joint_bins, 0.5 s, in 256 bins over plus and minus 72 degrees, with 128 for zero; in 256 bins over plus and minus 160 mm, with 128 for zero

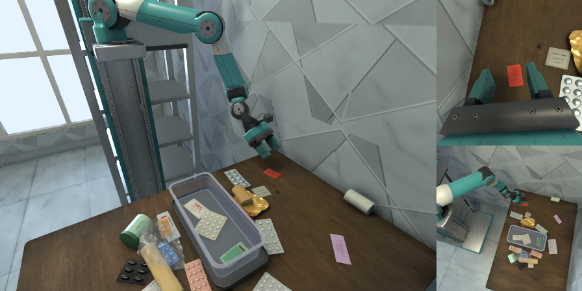R joints -53 93 72 31 -27 -139, 680 289 94, 75 23 -62, 28 -96 -2, 55. Torso joints 904. Camera 1190 -208 529, -75 41 -51, 49 87 -1

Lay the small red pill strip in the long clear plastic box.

130 138 112 126 133 121 149 128
